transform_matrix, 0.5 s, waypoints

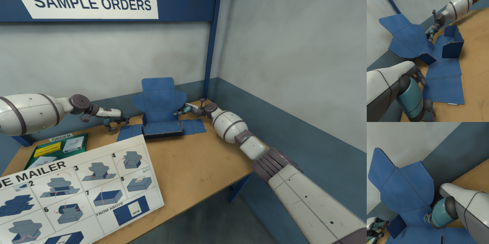R 918 97 58, -32 90 -30, 95 30 -11, 0, tips 21 53 152, 30 77 153, 5 71 153. L 788 441 32, 5 -6 -100, -66 75 -8, 27, tips 24 -25 134, 25 -91 135, 9 -54 93. Base. Head 3 40. Camera 225 4 567, 77 4 -64, 5 -100 0
right matrix: 0.010 0.948 -0.317 0.918 0.320 0.297 0.900 0.097 0.947 -0.111 -0.300 0.058; gripper: 0.000; thumb: 0.021 0.053 0.152; index: 0.030 0.077 0.153; middle: 0.005 0.071 0.153
left matrix: -0.753 -0.656 0.050 0.788 -0.658 0.751 -0.059 0.441 0.001 -0.077 -0.997 0.032; gripper: 0.027; thumb: 0.024 -0.025 0.134; index: 0.025 -0.091 0.135; middle: 0.009 -0.054 0.093
base: 0.000 0.000 0.000
head: 0.051 0.698

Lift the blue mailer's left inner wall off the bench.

right matrix: 0.008 0.952 -0.306 0.919 0.323 0.287 0.902 0.097 0.946 -0.106 -0.305 0.057; thumb: 0.018 0.074 0.142; index: 0.029 0.063 0.148; middle: 0.006 0.061 0.148
left matrix: -0.741 -0.669 0.052 0.785 -0.671 0.739 -0.058 0.444 0.000 -0.078 -0.997 0.014; thumb: 0.024 -0.025 0.133
